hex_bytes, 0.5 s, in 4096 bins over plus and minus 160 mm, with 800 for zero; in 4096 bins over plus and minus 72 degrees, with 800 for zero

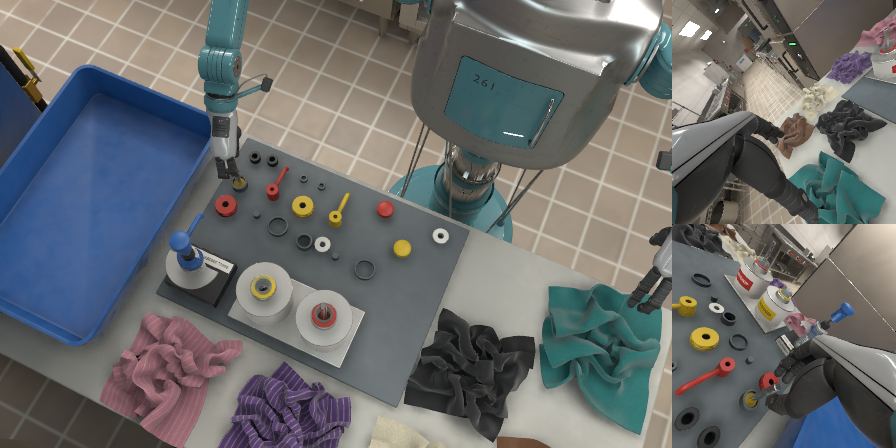R -214 1175 616, 0 100 0, -13 0 -99, 27, tips 16 26 124, 24 68 125, 7 68 125. L 501 954 303, 0 100 0, 43 0 90, 96, tips 15 12 123, 21 -106 124, 4 -106 125. Base. Camera 2198, 0 93 37, 100 0 0

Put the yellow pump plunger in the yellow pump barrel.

7FE80195D800800800B7C800800800800800800800800800800800800800800800000800800800800800800800800800800800800
